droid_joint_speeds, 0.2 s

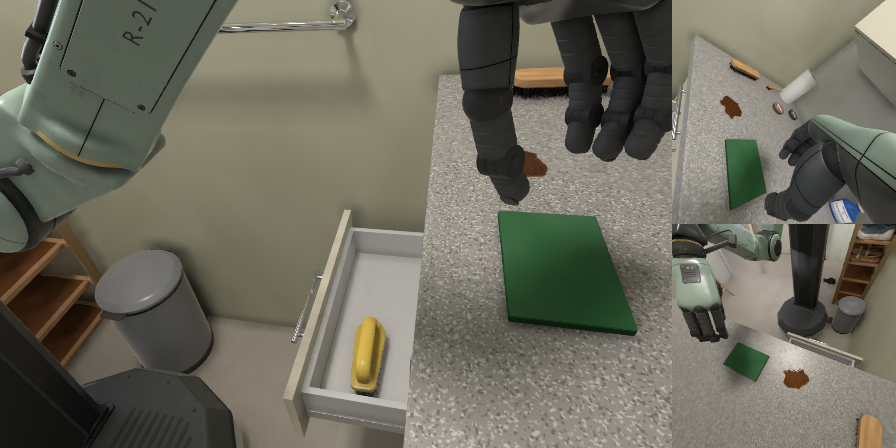R joints 1 38 95 20 -93 -41, 765 62 1065, 24 -11 -97, 72 69 10, 56, tips 20 18 149, 27 93 150, 5 93 150, -16 94 145. Torso joints 652. Camera 688 -217 1231, -22 73 -64, 97 22 -9

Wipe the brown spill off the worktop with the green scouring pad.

[0.01, -0.03, -0.30, 0.32, 0.26, -0.71, 0.65, 0.005, 0.075, -0.010, 0.000, -0.041, -0.005, 0.000, -0.011, -0.005, 0.000, 0.000, 0.000, 0.000]
